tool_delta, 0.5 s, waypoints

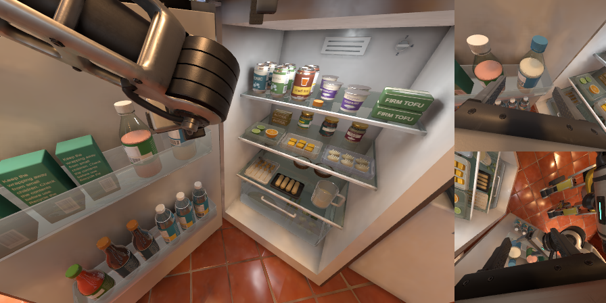R 43 -32 267, -2 100 -4, -3 -5 -100, 80. L -98 147 315, -36 53 77, 91 0 42, 96. Camera 203, 0 59 81, 100 0 0

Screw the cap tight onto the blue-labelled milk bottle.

done
